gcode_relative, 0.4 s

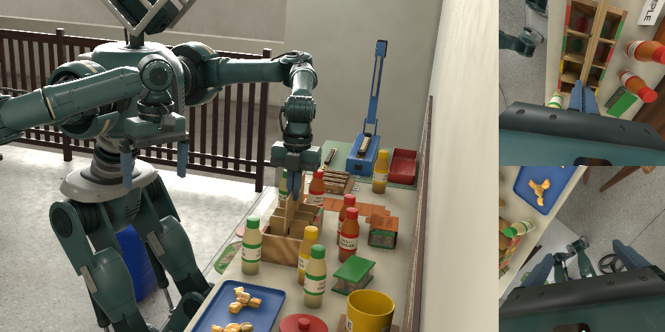R 359 -311 259, -1 -1 -100, -35 -94 1, 110. L 502 17 149, 0 1 -100, 96 27 0, 3. Base. Camera 1101 -1166 703, -49 80 -35, 84 54 5

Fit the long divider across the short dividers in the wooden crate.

T2 G91 G1 X-0.9 Y-0.2 Z-52.5 A0.0 B0.0 C0.0 S0.1
